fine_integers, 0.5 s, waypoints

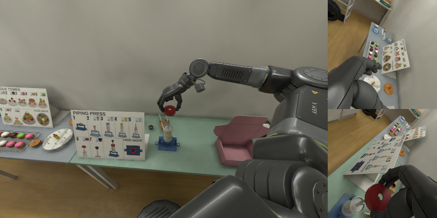R 401 -254 326, 0 0 -100, 45 89 0, 52, tips 15 15 124, 24 82 125, 6 81 125, -10 42 56, -22 42 51. L 494 301 543, 83 -37 -43, -29 -93 23, 96, tips 15 12 123, 21 -106 124, 4 -106 125, -13 -107 122, -28 -104 102. Base. Head -28 42. Camera 65 -40 683, 66 -35 -67, -47 -88 0
40094,-25428,32607,-7325,-30524,-45,5214,1524,1450,12428,2400,8187,12547,622,8142,12528,-1048,4240,5593,-2194,4166,5088,49375,30086,54308,23842,-1895,14292,9600,1504,1197,12309,2112,-10566,12424,394,-10619,12530,-1256,-10690,12154,-2813,-10440,10221,0,0,0,-4891,7320

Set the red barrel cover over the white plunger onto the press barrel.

40277,-25082,25830,-7322,-30518,-29,3773,1620,3589,12029,2287,6983,12443,613,7042,12327,-1070,4267,5565,-2152,4163,5083,49407,30076,54296,23841,-1898,14296,9600,1502,1195,12310,2112,-10562,12425,394,-10616,12531,-1257,-10692,12153,-2813,-10438,10222,4,12,2,-4900,7321
